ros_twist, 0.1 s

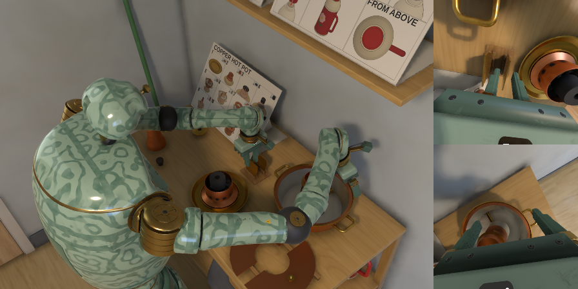R 670 -286 196, 33 -10 -94, -28 -96 0, 110. L 549 39 89, 1 0 -100, -100 2 -1, 26. Base. Camera -120 -834 1309, 36 60 -72, 81 -58 -7

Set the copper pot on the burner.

right_twist: {linear: {x: 0.000, y: 0.000, z: 0.000}, angular: {x: 0.00, y: 0.00, z: 0.00}}
right_gripper: {position: 0.110}
left_twist: {linear: {x: 0.000, y: 0.000, z: 0.000}, angular: {x: 0.00, y: 0.00, z: 0.00}}
left_gripper: {position: 0.000}
cmd_vel: {linear: {x: 0.000, y: 0.000}, angular: {z: 0.00}}
